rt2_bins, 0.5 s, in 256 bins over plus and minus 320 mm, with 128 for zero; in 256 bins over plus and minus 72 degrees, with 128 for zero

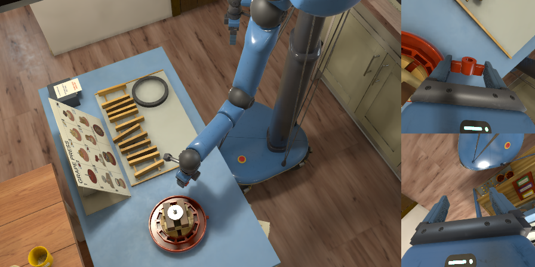R 176 -215 889, 0 0 -100, 0 100 0, 94. L 333 541 869, 9 -16 -98, -53 -84 9, 73. Base. Camera 207 1213 2355, 5 -51 -86, -100 -7 -2

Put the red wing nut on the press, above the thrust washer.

0 128 128 128 128 128 128 0 131 149 152 171 180 114 84 128 128 128
